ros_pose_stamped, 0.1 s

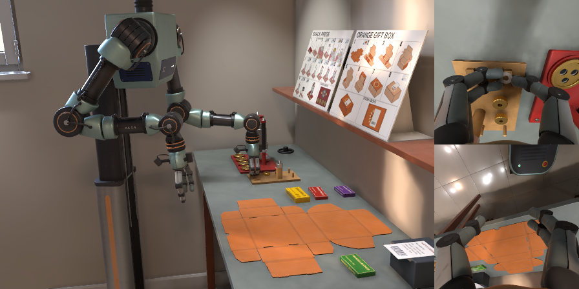R 216 -249 127, 14 0 -99, 0 100 0, 74, tips 0 -46 145, 12 45 147, -12 45 147. L 409 270 17, 0 1 -100, -24 97 1, 12, tips 0 16 129, 12 -13 130, -12 -13 130. Base. Camera 513 -1608 645, -13 96 -25, 99 13 -4
right_pose: {position: {x: 0.2156, y: -0.2493, z: 0.1275}, orientation: {x: 0.001, y: 0.998, z: 0.001, w: 0.069}}
right_gripper: {position: 0.0739}
right_thumb: {thumb_x: 0.0000, thumb_y: -0.0461, thumb_z: 0.1452}
right_index: {index_x: 0.0115, index_y: 0.0450, index_z: 0.1467}
right_middle: {middle_x: -0.0115, middle_y: 0.0449, middle_z: 0.1467}
left_pose: {position: {x: 0.4093, y: 0.2703, z: 0.0173}, orientation: {x: 0.122, y: -0.993, z: -0.004, w: 0.000}}
left_gripper: {position: 0.0116}
left_thumb: {thumb_x: 0.0000, thumb_y: 0.0155, thumb_z: 0.1287}
left_index: {index_x: 0.0115, index_y: -0.0129, index_z: 0.1304}
left_middle: {middle_x: -0.0115, middle_y: -0.0134, middle_z: 0.1304}
base: {forward: 0.0000, left: 0.0000, turn_left: 0.000}

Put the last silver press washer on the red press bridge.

right_pose: {position: {x: 0.2155, y: -0.2495, z: 0.1274}, orientation: {x: 0.001, y: 0.998, z: 0.001, w: 0.070}}
right_gripper: {position: 0.0744}
right_thumb: {thumb_x: 0.0000, thumb_y: -0.0463, thumb_z: 0.1452}
right_index: {index_x: 0.0115, index_y: 0.0453, index_z: 0.1468}
right_middle: {middle_x: -0.0115, middle_y: 0.0452, middle_z: 0.1467}
left_pose: {position: {x: 0.4095, y: 0.2704, z: 0.0173}, orientation: {x: 0.122, y: -0.993, z: -0.004, w: 0.000}}
left_gripper: {position: 0.0000}
left_thumb: {thumb_x: 0.0000, thumb_y: 0.0129, thumb_z: 0.1270}
left_index: {index_x: 0.0115, index_y: -0.0108, index_z: 0.1294}
left_middle: {middle_x: -0.0115, middle_y: -0.0113, middle_z: 0.1294}
